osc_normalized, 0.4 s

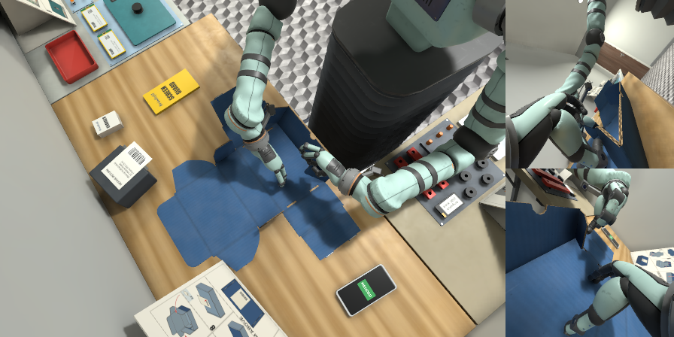R 472 118 13, 0 2 -100, -11 99 1, 75, tips 12 -5 104, 18 81 106, 3 84 104. L 396 156 72, 35 -55 -76, -23 73 -64, 30, tips 12 -10 91, 13 -69 91, 5 -36 63. Base. Camera 616 355 841, -11 -30 -95, -88 48 -5

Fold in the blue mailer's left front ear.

[-0.002, -0.001, 0.001, 0.000, 0.000, 0.000, -0.80, 0.000, 0.000, 0.000, 0.000, 0.000, 0.000, 0.000, 0.000, 0.000, -0.096, -0.072, -0.029, -0.001, -0.003, 0.015, 0.26, 0.000, 0.000, 0.000, 0.000, 0.000, 0.000, 0.000, 0.000, 0.000, 0.000, 0.000, 0.000]
